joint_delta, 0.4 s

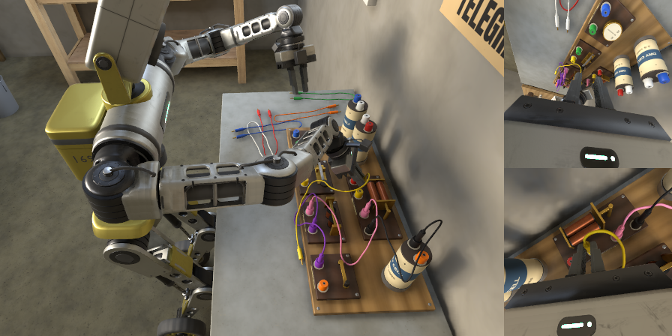R joints 84 -5 -106 55 -128 71 -87, 623 4 105, 60 -22 -77, -35 -94 0, 10. L joints 56 57 -34 102 94 -94 146, 463 251 255, 17 -47 -87, 94 33 1, 24. Torso joints 411. Base. Camera 291 -582 845, 1 66 -75, 100 -4 -2

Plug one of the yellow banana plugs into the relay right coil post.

R520513507531510519503490
